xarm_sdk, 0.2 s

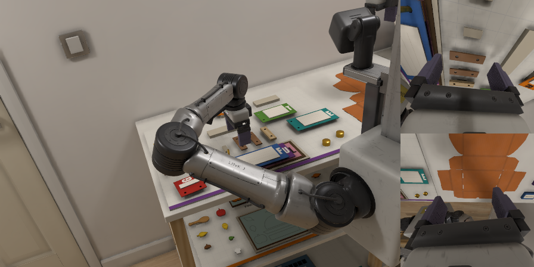R 402 -372 273, 0 0 -100, 0 -100 0, 94. L 453 196 54, 0 0 -100, 98 -21 0, 94. Base. Camera -381 684 684, 78 -33 -53, -48 -86 -16
right.set_servo_cartesian([402.2, -372.2, 272.8, 180.0, 0.0, 0.0])
right.set_gripper_position(850)
left.set_servo_cartesian([453.1, 195.6, 54.4, 180.0, 0.0, 78.1])
left.set_gripper_position(850)
base.move(0.0, 0.0, 0.0)

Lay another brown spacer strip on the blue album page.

left.set_servo_cartesian([453.1, 195.6, 42.4, 180.0, 0.1, 78.1])
base.move(0.0, 0.1, 0.0)
